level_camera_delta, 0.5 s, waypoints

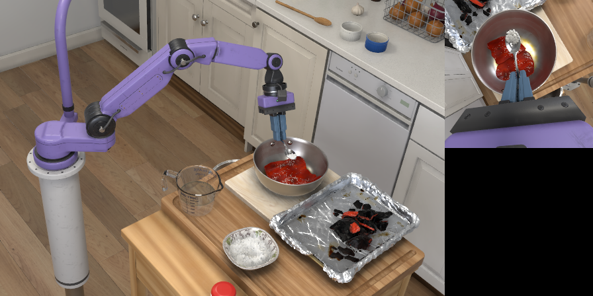R 230 1156 1494, 17 89 -42, -94 2 -34, 8. Camera 1324, 3 63 78, 100 -6 0

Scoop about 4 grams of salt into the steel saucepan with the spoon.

R508466505555502495492
